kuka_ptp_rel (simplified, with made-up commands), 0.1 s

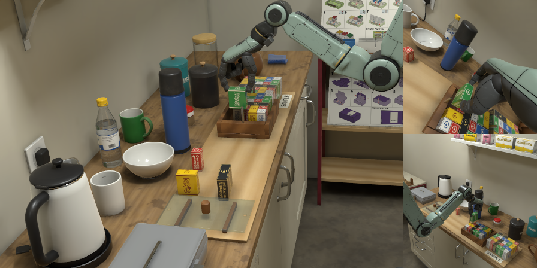R joints 21 14 110 5 -85 -7, 626 -170 172, 4 -1 -100, 98 -21 4, 32, tips 19 20 149, 19 90 150, 8 54 76, -13 51 67. Torso joints 786. Camera 599 1454 776, 9 -90 -42, -99 -5 -9

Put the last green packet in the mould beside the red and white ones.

PTP_REL {A1 0.07, A2 0.11, A3 -0.57, A4 0.23, A5 -0.05, A6 -0.01}
GRIP(17.3)
